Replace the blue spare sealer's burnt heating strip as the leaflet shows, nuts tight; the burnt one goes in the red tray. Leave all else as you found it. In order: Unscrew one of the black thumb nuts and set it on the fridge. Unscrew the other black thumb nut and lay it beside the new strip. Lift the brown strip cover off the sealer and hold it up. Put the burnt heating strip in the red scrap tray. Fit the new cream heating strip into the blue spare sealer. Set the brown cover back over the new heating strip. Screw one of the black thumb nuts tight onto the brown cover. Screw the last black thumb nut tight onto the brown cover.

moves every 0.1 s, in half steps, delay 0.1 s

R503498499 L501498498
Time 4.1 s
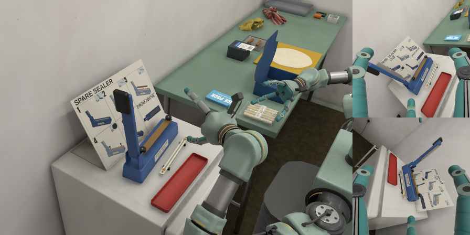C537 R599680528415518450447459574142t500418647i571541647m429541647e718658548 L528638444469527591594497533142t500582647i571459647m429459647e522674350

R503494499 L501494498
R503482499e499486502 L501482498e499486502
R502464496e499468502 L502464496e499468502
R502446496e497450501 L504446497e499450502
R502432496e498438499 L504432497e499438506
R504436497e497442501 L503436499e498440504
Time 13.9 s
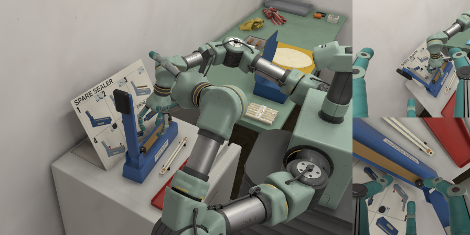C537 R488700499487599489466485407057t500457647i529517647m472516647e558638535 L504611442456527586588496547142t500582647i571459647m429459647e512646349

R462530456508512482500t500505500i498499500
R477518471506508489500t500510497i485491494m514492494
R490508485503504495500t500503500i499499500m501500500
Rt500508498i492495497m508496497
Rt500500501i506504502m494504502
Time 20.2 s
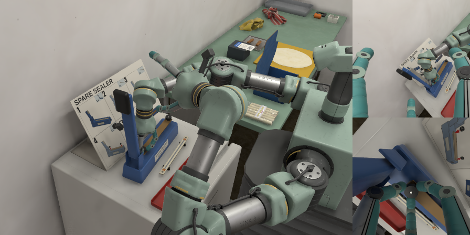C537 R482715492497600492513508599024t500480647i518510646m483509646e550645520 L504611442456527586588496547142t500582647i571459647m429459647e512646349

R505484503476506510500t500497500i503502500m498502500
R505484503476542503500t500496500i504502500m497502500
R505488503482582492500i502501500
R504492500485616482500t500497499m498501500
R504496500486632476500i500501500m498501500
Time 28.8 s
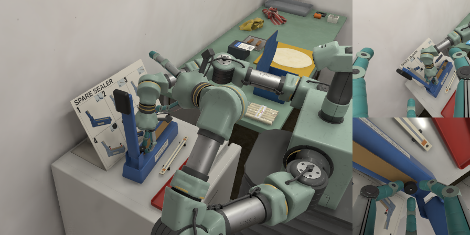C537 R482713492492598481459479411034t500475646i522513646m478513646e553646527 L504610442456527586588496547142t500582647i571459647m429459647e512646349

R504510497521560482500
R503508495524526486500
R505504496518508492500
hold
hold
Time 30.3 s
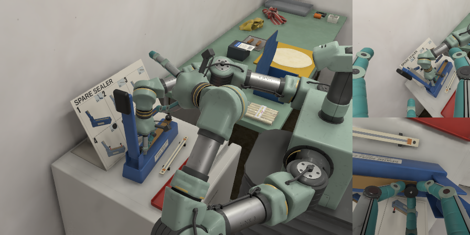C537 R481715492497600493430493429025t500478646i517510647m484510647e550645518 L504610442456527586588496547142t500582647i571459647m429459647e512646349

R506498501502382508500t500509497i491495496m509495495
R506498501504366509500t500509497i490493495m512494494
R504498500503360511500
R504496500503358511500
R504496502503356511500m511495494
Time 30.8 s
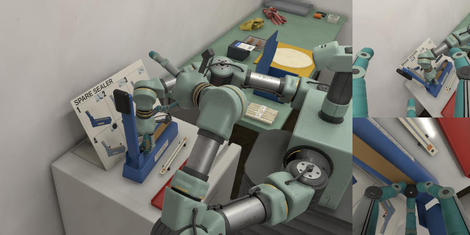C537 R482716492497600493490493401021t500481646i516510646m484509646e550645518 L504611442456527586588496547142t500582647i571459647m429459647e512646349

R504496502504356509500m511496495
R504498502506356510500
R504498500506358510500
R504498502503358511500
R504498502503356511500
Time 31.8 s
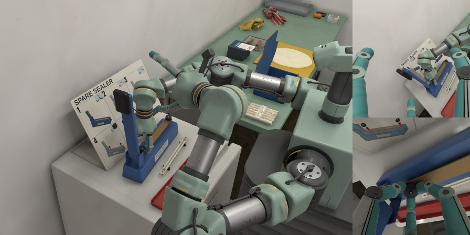C537 R482716492498600493595504532021t500481646i516510645m484509646e550645518 L504610442456527586588497547142t500582647i571459647m429459647e512646349

R502496501503358511500
R502496501503356511500t500508497i491494497
R502496501503362511500
R503496499502398508500m510496496
R503498499502440505500
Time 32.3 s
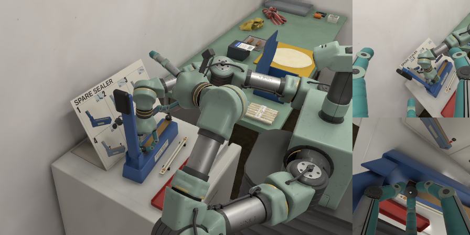C537 R482716492497600493531508595021t500480646i516509646m484509646e550645518 L504610442456527586588497547142t500582647i571459647m429459647e512646349

hold
hold
hold
hold
R504496500496500503500t500506497i494495497m508497497
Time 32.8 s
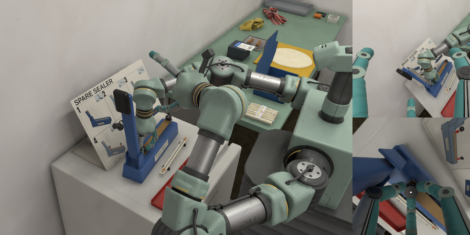C537 R482715492497600493513507599021t500481646i516510646m484509646e550644518 L504610442456527586588497547142t500582647i571459647m429459647e512646349

R504492500491500504500t500502499i498498499m503499499
R504488502482500508500t500499500i501500500m499500500
R505484503475508509500t500498500i502501500m498501500
R504484505476542503500t500496500i503501500m498501500
R505488503482582492500t500496500i503502500m498501499
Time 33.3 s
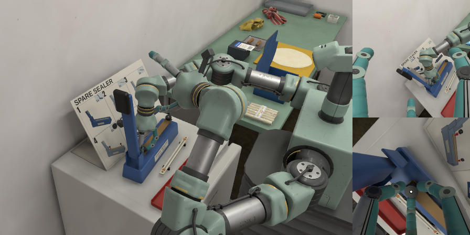C537 R482714492493599485514516598026t500479646i518511646m482511647e551644523 L504611442456527586588496547142t500582647i571459647m429459647e512646349

R504492500485616482500
R504496500486632476500
R504498500488638473500i501500500m498501500
R504498502488640473500i501500500
R504498502489640471500i501500500
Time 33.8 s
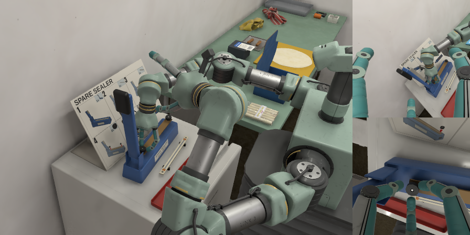C537 R482713492492598480584518551032t500475647i520512646m479512646e553645527 L504611442456527586588496547142t500582647i571459647m429459647e512646349

R504498500488640473500t500499500m499501501
R504496500488640473500i501500500
R504496500488640473500
R504496502488640473500
R504498502489640471500
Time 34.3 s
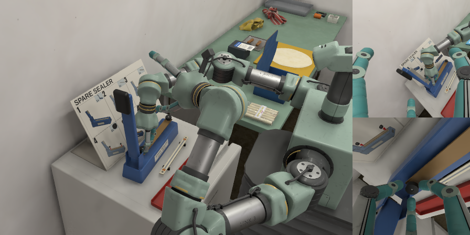C537 R482713492491598480592501462034t500475647i521512646m478513647e553645527 L504610442456527586588497547142t500582647i571459647m429459647e512646349

R504498500489640471500
R504498500489640471500
R504498500488640473500
R504496500488640473500
R504496500488640473500
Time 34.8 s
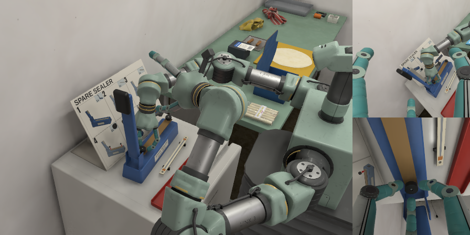C537 R482713492491598480523483404034t500475647i522512646m478513647e553645527 L504610442456527586588496547142t500582647i571459647m429459647e512646349

R504496500488640473500
R504498502489640471500
R504500500492634473500
R503504499506600476500
R504510497522560480500
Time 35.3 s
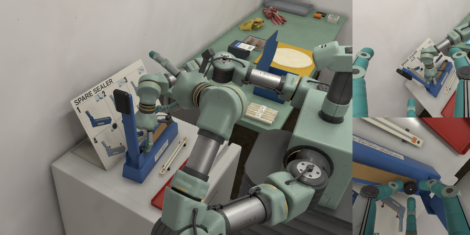C537 R482714492492598481443480420034t500475647i522512646m478513647e553644527 L504610442456527586588497547142t500582647i571459647m429459647e512646349

R502508496524524486500
hold
R504498500508502498500
Ri500501500
hold
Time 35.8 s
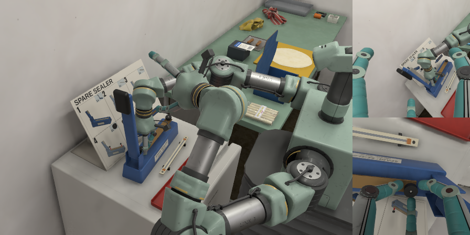C537 R481715492497600493429493430034t500475647i521511646m478513647e550644518 L504611441456527586588496547142t500582647i571459647m429459647e512646349

hold
R504498500t500504500i497498500m504497500
R505500498t500505500i496498500m505497500
Rt500505500i496498500m505497500
Rt500505500i496498500m505497499
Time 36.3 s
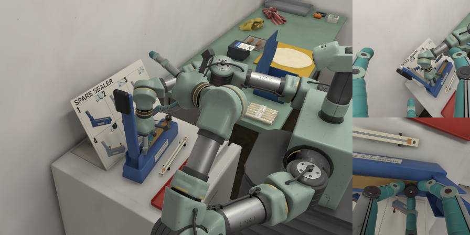C537 R482715492497600493429493430027t500478647i519511646m481511647e550644518 L504610442456527586588496547142t500582647i571459647m429459647e512646349

Rt500500499i496498500m505497500
R504498500499492502500t500499500i496497500m501499500
R504498500501458503500t500504498i497498498m505497497
R504498500503416506500t500508498i493496496m509495495
R504498502504384509500
R504498502504366509500i494495497
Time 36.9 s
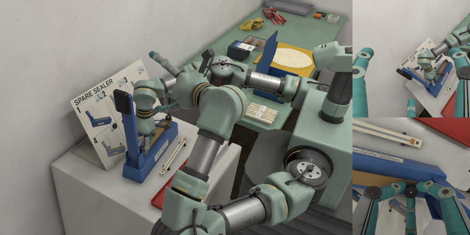C537 R482715492497600493448493415022t500480646i516510646m483509647e550644518 L504611442456527586588496547142t500582647i571459647m429459647e512646349

R504498502504360509500
R504498500504358509500
R504498500503358511500m509496496
R504498500503356511500t500507497i492494496m510495495
R504498500503356511500t500508496i492493495m512495494
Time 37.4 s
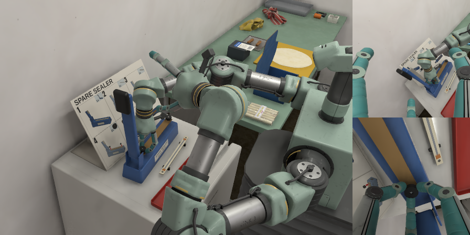C537 R482715492497600493527494404022t500481647i516510646m483509647e550644518 L504610442456527586588497547142t500582647i571459647m429459647e512646349

R504498500506356510500i491492495m512494494
R504498500506356510500
R504496500505356512500
R504496502503356511500i491493496
R504498502503358511500
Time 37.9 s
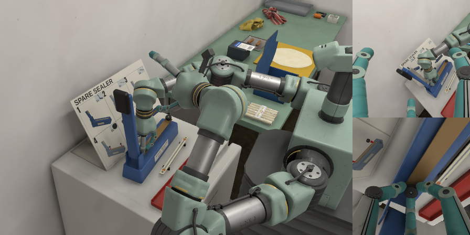C537 R482715492497600493597501476021t500481646i516510646m484509647e550644518 L504610442456527586588496547142t500582647i571459647m429459647e512646349

R502498501504358509500
R503498499504358509500
R503498499503356511500
R504498500503356511500
R504498500503356511500
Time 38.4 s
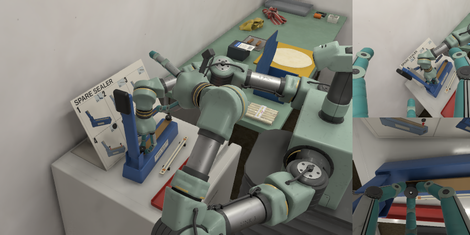C537 R482715492497600493576506564021t500481646i516510646m484509646e550644518 L504610442456527586588497547142t500582647i571459647m429459647e512646349

R503498499503364511500
R503498499502398508500
hold
hold
hold
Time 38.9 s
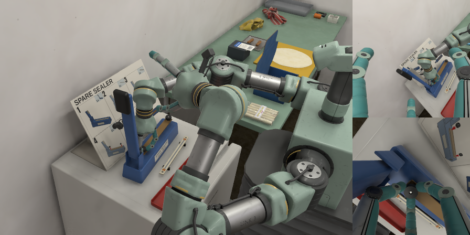C537 R482715492497600493517507598021t500481646i516509646m484508646e550644518 L504610442456527586588497547142t500582647i571459647m429459647e512646349

hold
hold
R504496500496500503500t500507497i494494497m509497496
R504492500491500504500t500502499i498498499m503499499
R505488503482500508500t500499500i501500500m499500500
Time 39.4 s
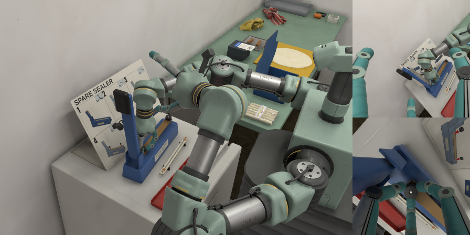C537 R482715492496600492513508599022t500480646i516510646m484509646e550644519 L504610442456527586588496547142t500582647i571459647m429459647e512646349

R505484503475508509500t500498500i502501500m498501500
R505484503476542503500t500496500i503501500m498501500
R505488503480582491500t500496500i503502500m497501500
R505492503485616482500
R504496500486632476500m498501500
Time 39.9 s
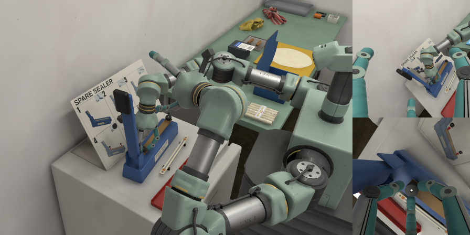C537 R482713492492598481543521588031t500476647i520512646m480511647e553644527 L504610442456527586588497547142t500582647i571459647m429459647e512646349

R504498500487638474500i501501500m499501500
R504498500488640473500i501500500m499501500
R504498502489640471500i501500500
R504498502489640471500t500499500i501500500
R504496500488640473500m500501500
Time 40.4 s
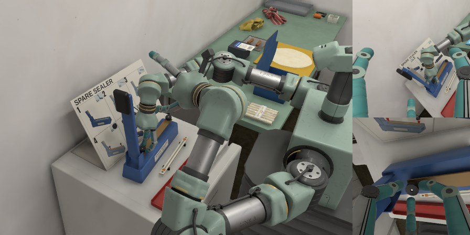C537 R482713492492598481598512516033t500475647i521512646m478512647e553644527 L504610442456527586588497547142t500582647i571459647m429459647e512646349

R504496500488640473500
R504496500488640473500
R504496500488640473500
R504498500488640473500
R504498500488640473500
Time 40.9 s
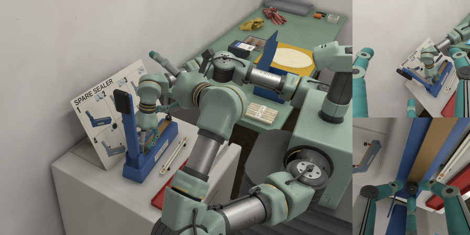C537 R482713492491598480578495438034t500475647i521512646m478513647e553644527 L504610442456527586588497547142t500582647i571459647m429459647e512646349

R504498502489640471500
R504496502489640471500
R504496500489640471500
R504496500488640473500
R504498500488640473500
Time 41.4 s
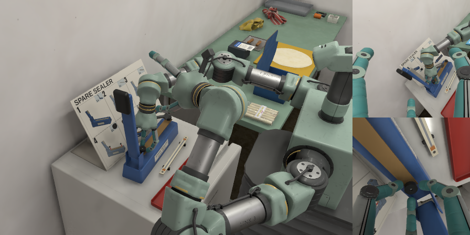C537 R482713492492598481495480402034t500475647i521512646m478513647e553644527 L504610442456527586588496547142t500582647i571459647m429459647e512646349

R504500502491634475500
R503504499507600479500
R502510496522560480500
R503508495524526486500
hold
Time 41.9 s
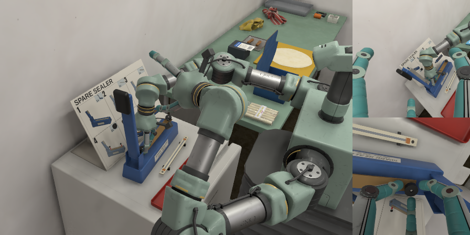C537 R481715492496599490430490430034t500475647i521512646m478513647e550643520 L504610442456527586588497547142t500582647i571459647m429459647e512646349

hold
hold
hold
Ri501502501
R504498500t500504500i497499500m504497499
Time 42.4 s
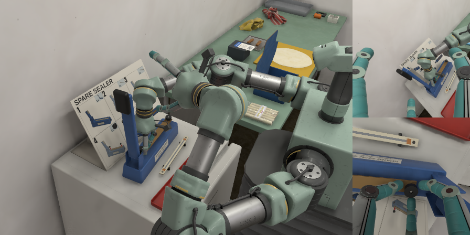C537 R482715492497600493429493430034t500475647i521512646m478513647e550643518 L504610442456527586588497547142t500582647i571459647m429459647e512646349

R504498500t500505500i496498500m505497500
R506500501t500505500i495498500
Rt500505500i496498500m504498500
Rt500500499i496497500m505497500
Rt500501499i499499499m502498499
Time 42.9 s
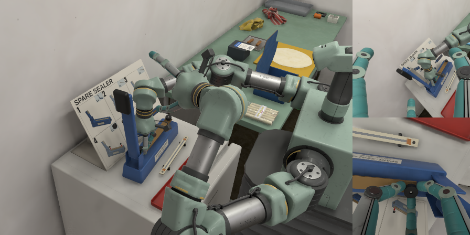C537 R482715492497600493429493430024t500480647i517510647m483510647e550643518 L504610442456527586588497547142t500582647i571459647m429459647e512646349

R504500500502492501500t500504498i495496497m506496497
R504500500503458504500t500508497i491494495m510494494
R504498500503416506500t500509497i489494495m512493494
R506498501503382506500
R505498503504366509500
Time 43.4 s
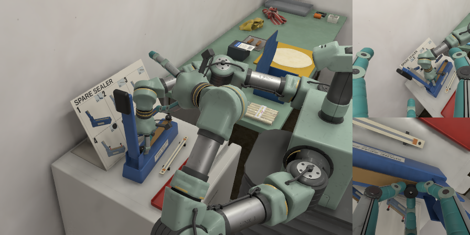C537 R482715491497600493448493415022t500480646i516510646m484509646e550643518 L504610442456527586588496547142t500582647i571459647m429459647e512646349

R504498502504360509500i491493495
R504498502504358509500
R504498502504358509500
R504498502504356509500
R504498502503356511500
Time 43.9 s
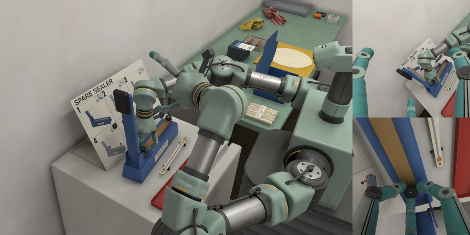C537 R482715492498600493545495411021t500481646i515510646m483509647e550644517 L504610442456527586588497547142t500582647i571459647m429459647e512646349

R504498502503356511500
R504498502503356511500
R504498500503356511500
R503498499503358511500i492492496m513495494
R503498499503358511500
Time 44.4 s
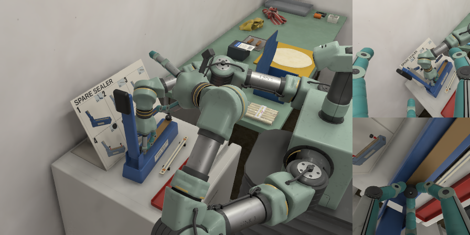C537 R482715492497600493599502485021t500481646i515510645m483509647e550644518 L504610442456527586588497547142t500582647i571459647m429459647e512646349

R503498499503358511500
R504498500505356512500
R504498500505356512500
R504498500504356509500
R503498499504356509500
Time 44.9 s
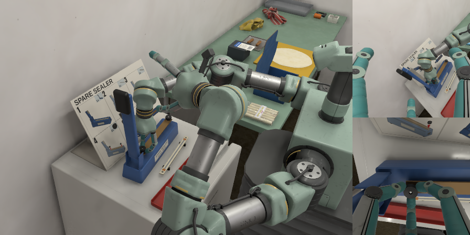C537 R482715492497600494570507571021t500480647i516509646m484509646e550643518 L504610442456527586588497547142t500582647i571459647m429459647e512646349

R503498499504364509500
R503498499502398508500
hold
hold
hold
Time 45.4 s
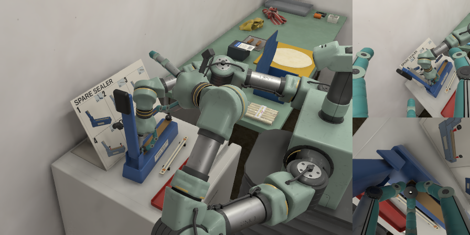C537 R482715492497600494514507599021t500480647i516509646m484509646e550644518 L504610442456527586588497547142t500582647i571459647m429459647e512646349

hold
hold
R504496500495500502500t500507497i494495497m509496496
R504494500491500504500t500502499i498498499m503499499
R506488501482500508500t500499500i501500500m499500500
R505484503475508509500t500498500i502501500m498501500
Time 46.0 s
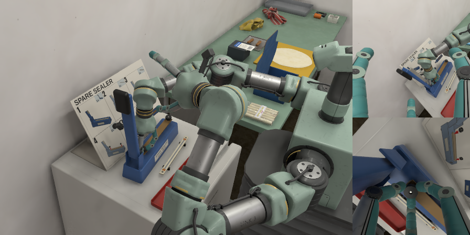C537 R482715492496600491513509599023t500480647i516510646m483509647e551644520 L504611442456527586588496547142t500582647i571459647m429459647e512646349

R505484503476542503500t500496500i503501500m498501500
R505488503480582491500t500495500i503502500m497501500
R506492501485616482500t500497500i502501500
R504496500486632476500m497501500
R504498500488638473500i501501500m498501500
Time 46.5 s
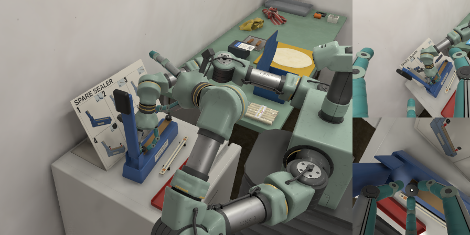C537 R482713492492598481543521588031t500475647i520512646m480511647e553644527 L504610442456527586588497547142t500582647i571459647m429459647e512646349

R504498502488640473500
R504498502488640473500i501501500
R504496502489640474500
R504496502488640473500i501500500
R504496500489640471500
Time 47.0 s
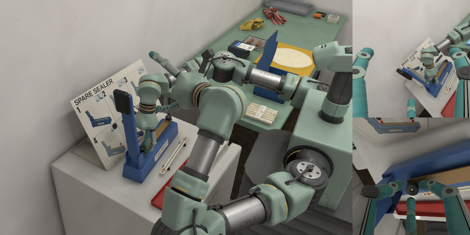C537 R482713492491598481599510507034t500475647i521512646m478512647e553644527 L504610442456527586588496547142t500582647i571459647m429459647e512646349

R504498500488640473500
R504498500489640471500
R504498500488640473500
R504496502488640473500
R504496500488640473500
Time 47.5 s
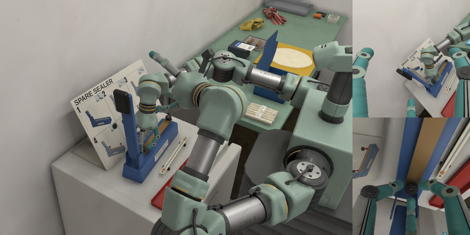C537 R482713492492598481572493431034t500475647i522512646m478512647e553644527 L504610442456527586588497547142t500582647i571459647m429459647e512646349

R504496502488640473500
R504498500489640471500
R504498500489640471500
R504498500489640471500
R504498500491634475500
